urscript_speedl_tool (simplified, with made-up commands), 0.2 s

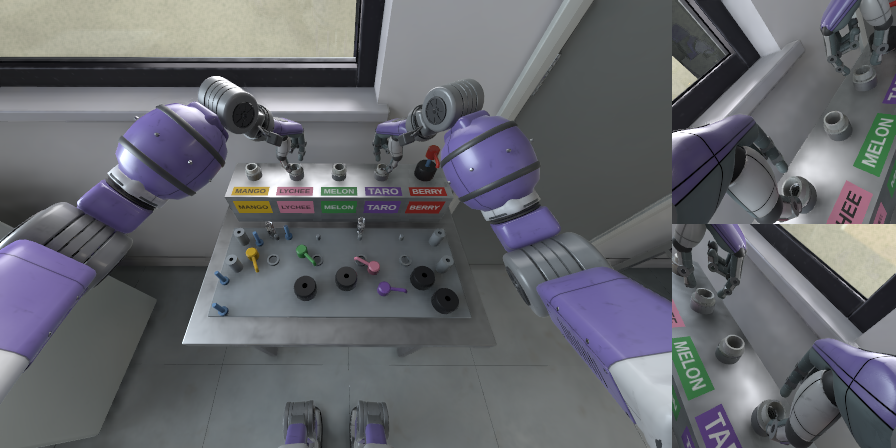R 120 394 464, -2 100 3, -50 -3 87, 17, tips 15 24 124, 15 70 125, 7 43 69, -10 42 61. L -103 393 465, 2 100 4, -51 4 -86, 19, tips 15 -23 124, 16 -70 126, 7 -44 69, -10 -41 63. Base. Head 0 55. Camera 546, 0 82 57, 100 0 0

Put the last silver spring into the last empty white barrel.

right: speedl(in_tool([0.000, 0.000, -0.010, 0.00, 0.00, 0.00]), a=5)
right: rq_move(206)
right: set_thumb([0.000, 0.000, 0.000])
right: set_index([0.000, 0.000, 0.000])
right: set_middle([-0.005, 0.003, -0.001])
right: set_ring([0.000, -0.004, 0.019])
left: speedl(in_tool([0.000, 0.000, -0.005, 0.00, 0.00, 0.00]), a=5)
left: rq_move(204)
left: set_thumb([0.000, 0.000, 0.000])
left: set_index([0.000, 0.000, 0.000])
left: set_middle([-0.005, -0.001, 0.018])
left: set_ring([0.000, 0.005, 0.009])
set_base([0.000, 0.000, 0.00])
set_head([0.00, 0.00])
